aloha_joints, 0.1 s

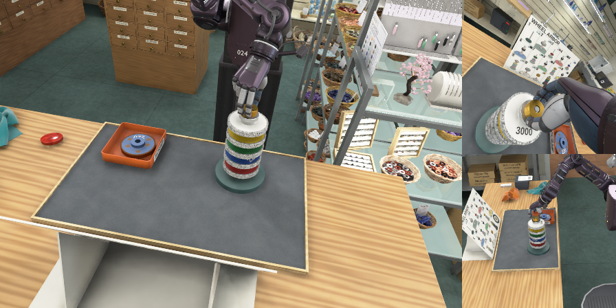R joints 134 3 -125 90 99 -69 100, 533 30 235, 0 0 -100, 92 -39 0, 30, tips 14 18 104, 21 60 105, 5 61 105, -8 35 48, -18 34 43. Torso joints 656. Base. Camera 1192 36 661, -75 -4 -66, -14 99 10
[2.344, 0.055, -2.182, 1.565, 1.731, -1.212, 1.740, 0.37, 0.014, 0.018, 0.104, 0.021, 0.060, 0.105, 0.005, 0.061, 0.105, -0.008, 0.035, 0.048, -0.018, 0.034, 0.043, 0.656, 0.000, 0.000, 0.000]

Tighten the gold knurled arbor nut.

[2.294, 0.210, -2.100, 1.668, 1.602, -1.062, 1.441, 0.47, 0.014, 0.013, 0.104, 0.021, 0.065, 0.105, 0.005, 0.066, 0.105, -0.008, 0.034, 0.048, -0.018, 0.034, 0.043, 0.655, 0.000, 0.000, 0.000]
